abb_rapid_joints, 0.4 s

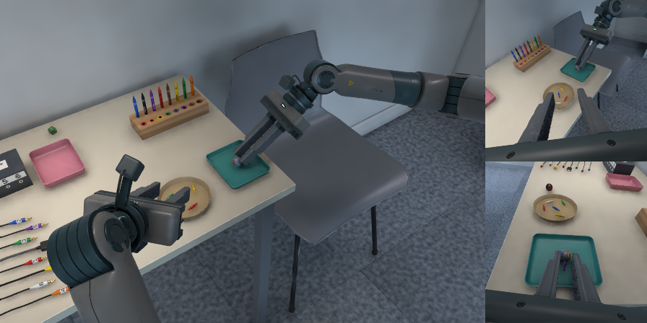R joints -6 57 7 110 -97 55 -31, 573 -426 787, 62 49 -62, 62 -79 0, 20. L joints 57 6 -36 87 78 -83 146, 645 -145 957, -3 -82 -57, -100 3 0, 42. Torso joints 619. Camera 433 305 1519, 13 -69 -71, -98 -19 0
T_ROB_R: MoveAbsJ [-5.7,56.6,7.3,110.3,-97.2,54.5,-30.7], vmax, fine, tool0;
T_ROB_R: g_MoveTo 19.8;
T_ROB_L: MoveAbsJ [56.7,5.5,-36.4,86.8,78.2,-83.1,146.0], vmax, fine, tool0;
T_ROB_L: g_MoveTo 42.1;
Set_torso [618.6];

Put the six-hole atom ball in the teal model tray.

T_ROB_R: MoveAbsJ [-6.2,57.2,8.2,110.7,-96.6,54.8,-30.4], vmax, fine, tool0;
